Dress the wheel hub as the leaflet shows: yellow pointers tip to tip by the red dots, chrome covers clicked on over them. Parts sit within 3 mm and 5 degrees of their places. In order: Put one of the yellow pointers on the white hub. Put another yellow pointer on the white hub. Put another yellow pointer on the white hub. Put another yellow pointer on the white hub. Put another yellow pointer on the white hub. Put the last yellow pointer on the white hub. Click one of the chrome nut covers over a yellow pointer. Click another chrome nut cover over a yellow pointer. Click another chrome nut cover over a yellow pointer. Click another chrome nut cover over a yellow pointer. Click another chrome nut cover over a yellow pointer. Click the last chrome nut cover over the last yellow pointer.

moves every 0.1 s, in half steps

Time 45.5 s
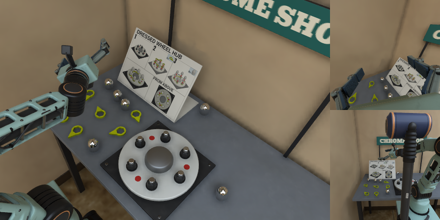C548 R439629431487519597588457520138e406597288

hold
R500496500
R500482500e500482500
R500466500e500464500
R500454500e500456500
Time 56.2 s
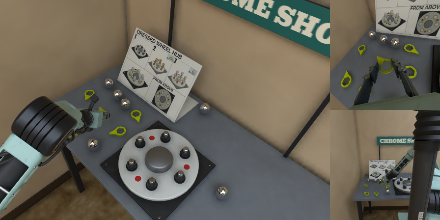C548 R443713436512567574599500484044e447601330

R568460427498514501500
R572470429500516500500
R579476429500518500500
R580482431500518500500
R583486431500518500500
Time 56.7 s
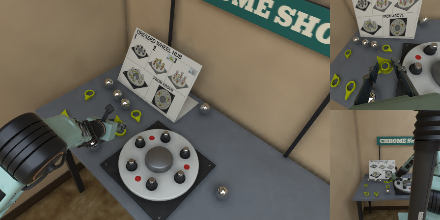C548 R463706417523567571595500469044e448593312

R584486432500516500500e501486446
R584486432500516500500
R583486431500518500500
R581488432500518500500
R581488432499518498500
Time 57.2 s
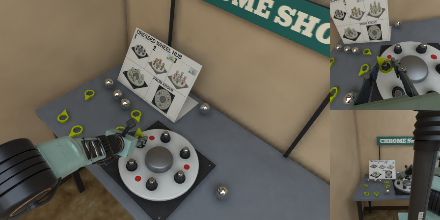C548 R486702398534567566589500454044e449590297

R583486434499518498500
R584486432500518500500
R581488432500518500500
R583490431499518498500
R581494432499518498500
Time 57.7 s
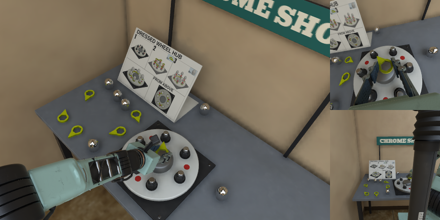C548 R509699380545567559580499440044e449589286

R578504435500516500500
R570512441500516500500
R553522457500512500500
R530526477499508498500e519518498
R514522489e512512503
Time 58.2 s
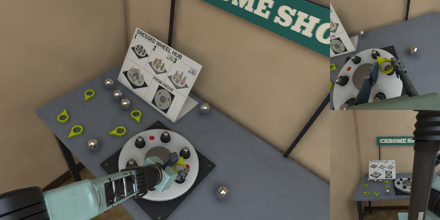C548 R523704369551567554573499432044e453593280

R504514495e508508504
R500506500e504504502
R498502501e501500502
hold
hold
hold
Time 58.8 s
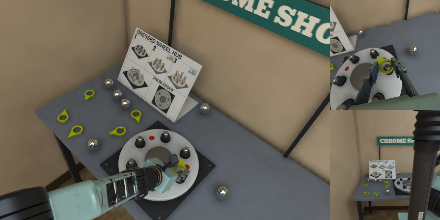C548 R523705369551567554573499432044e454594281

R503504500
R504508502501500502500
R504510502
R506510501
R506510501
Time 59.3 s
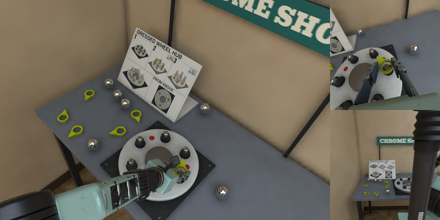C548 R525707369551567554573500432044e456596280

R503510500
R500510500
R500512500
R500512500
R500512500
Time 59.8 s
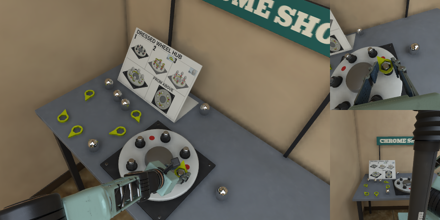C548 R525710369551567554573500432044e458598280

R500510500
R500510500
R500510500
R500512500
R500512500
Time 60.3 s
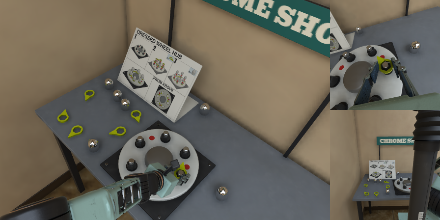C548 R525713369551567554573500432044e460600280

R500510500e504506502
R500512500e505506504
R500510500e506508501
R500510500e507508500
R500512500e507508500
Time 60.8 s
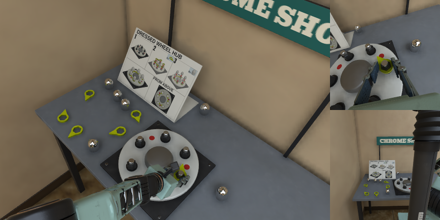C548 R525716369551567554573500432044e462602280

R500510500e507508500
R500510500e507508500
R500510500e506508501
R498512501e506508501
Re504506499
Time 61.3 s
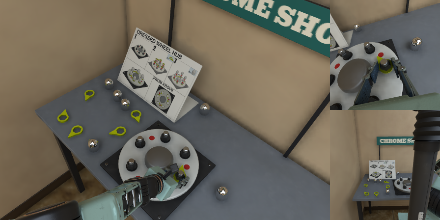C548 R525718369551567554573500432044e463604280

hold
R500504500
hold
R500500500
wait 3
R500500500500500500524
R501502502
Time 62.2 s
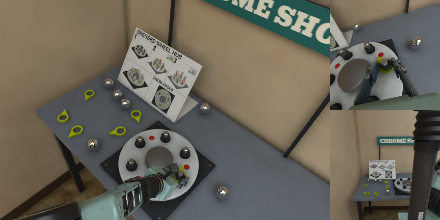C548 R525718369551567554573500432045e464604280

R501504502
hold
hold
hold
hold
R500486500
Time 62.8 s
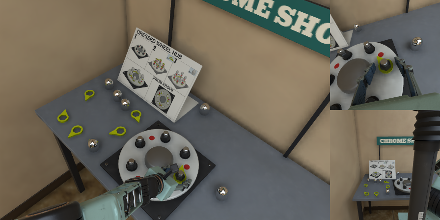C548 R525719369551567554573500432069e464605280

R498468504
R491444515501496502500
R482428529501494502500
R469432549500490500500
R457448571502486499500
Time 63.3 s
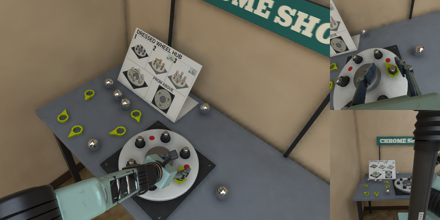C548 R521704375548567557576501435069e455595283

R449472585502482499500
R447492589502482499500
R446508590502482499500
R444516591502480499500
R446520590502482499500
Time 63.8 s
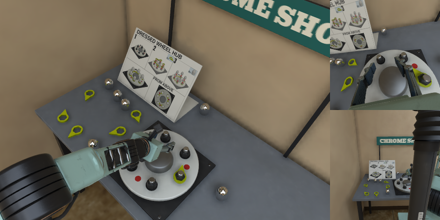C548 R506702399538566565586500449069e455595295

R446524590503482500500e519528554
R446524590503482500500e516530553
R446524587502482499500e516532553
R445524586502482499500e514534555
R446524587502482499500e511536557
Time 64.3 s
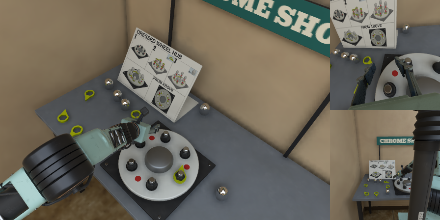C548 R491709423527565571593501464069e459603310

R446526587503482500500e507540558
R448528586504482499500e505542559
R452532582503482498500e504544558
R456534577502484499500e504548555
R468532560500490500500e503544543
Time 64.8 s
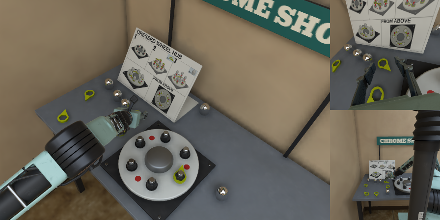C548 R477717446515563576598500480069e460615327

R481528540502494499500e505536529
R493520520
R499512508
R500506503
hold
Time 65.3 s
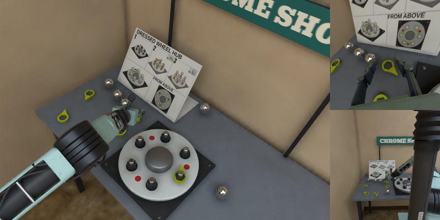C548 R474722452514563577598500483069e461621332

hold
hold
R506514505
R511530511498498501500
R509536515
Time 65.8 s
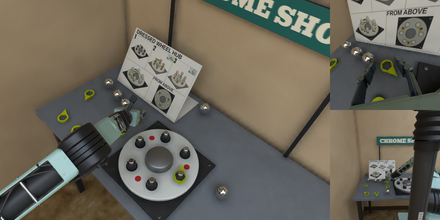C548 R476726454513563576599500483069e462624333

R505532514
R502522509
R502514503
R501506502
hold
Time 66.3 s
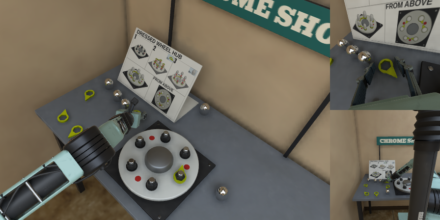C548 R476731456513563576599500483069e463629335

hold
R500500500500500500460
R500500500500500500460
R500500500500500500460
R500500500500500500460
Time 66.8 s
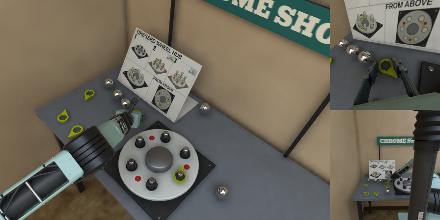C548 R476731456513563576599500483045e463629335

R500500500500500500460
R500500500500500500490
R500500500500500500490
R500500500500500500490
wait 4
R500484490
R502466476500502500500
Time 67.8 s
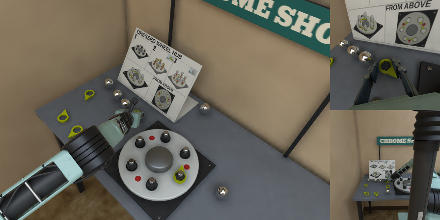C548 R477728454513563577599500483044e463628334

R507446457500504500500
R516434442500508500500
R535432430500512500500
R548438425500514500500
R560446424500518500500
